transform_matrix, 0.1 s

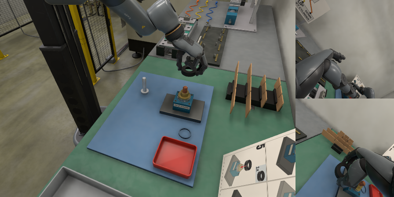R 532 -278 984, 0 0 -100, 96 -27 0, 49, tips 17 12 124, 26 78 125, 6 78 124, -14 43 56. L 424 215 1154, 4 -99 17, -100 -4 0, 96, tips 17 13 122, 29 -106 124, 6 -107 125, -18 -107 121. Base. Camera 445 -858 1379, -9 72 -69, 99 10 -3
right matrix: 0.273 0.962 0.003 0.532 0.962 -0.273 0.000 -0.278 0.001 0.003 -1.000 0.984; gripper: 0.049; thumb: 0.017 0.012 0.124; index: 0.026 0.078 0.125; middle: 0.006 0.078 0.124; ring: -0.014 0.043 0.056
left matrix: -0.007 -0.999 0.039 0.424 0.165 -0.039 -0.985 0.215 0.986 0.000 0.166 1.154; gripper: 0.096; thumb: 0.017 0.013 0.122; index: 0.029 -0.106 0.124; middle: 0.006 -0.107 0.125; ring: -0.018 -0.107 0.121
base: 0.000 0.000 0.000

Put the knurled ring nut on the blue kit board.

right matrix: 0.337 0.942 0.006 0.532 0.942 -0.337 0.001 -0.273 0.003 0.006 -1.000 0.937; gripper: 0.034; thumb: 0.019 0.034 0.121; index: 0.025 0.067 0.124; middle: 0.006 0.068 0.122; ring: -0.013 0.043 0.056
left matrix: -0.007 -0.999 0.038 0.424 0.165 -0.039 -0.986 0.214 0.986 -0.001 0.165 1.154
